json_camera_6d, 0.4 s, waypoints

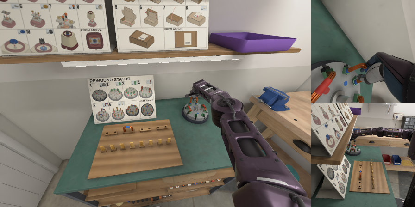R 284 -27 768, 31 72 62, -7 -63 77, 2, tips 12 30 105, 13 53 106, 6 37 61, -8 34 56, -18 33 49. Base. Head -7 39. Camera 1418, 0 -77 -63
{"arm": {"position": [0.284, -0.027, 0.768], "rotation": [-0.949, 0.280, 0.147, -0.067, -0.633, 0.771], "gripper": 0.002, "thumb": [0.012, 0.030, 0.105], "index": [0.013, 0.053, 0.106], "middle": [0.006, 0.037, 0.061], "ring": [-0.008, 0.034, 0.056], "little": [-0.018, 0.033, 0.049]}, "base": [0.000, 0.000, 0.000], "head": [-0.127, 0.687]}

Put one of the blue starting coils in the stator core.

{"arm": {"position": [0.285, -0.026, 0.772], "rotation": [-0.949, 0.280, 0.147, -0.067, -0.633, 0.771], "gripper": 0.000, "thumb": [0.012, 0.031, 0.105], "index": [0.013, 0.048, 0.105], "middle": [0.005, 0.037, 0.065], "ring": [-0.008, 0.034, 0.055], "little": [-0.018, 0.033, 0.050]}, "base": [0.000, 0.000, 0.000], "head": [-0.125, 0.689]}
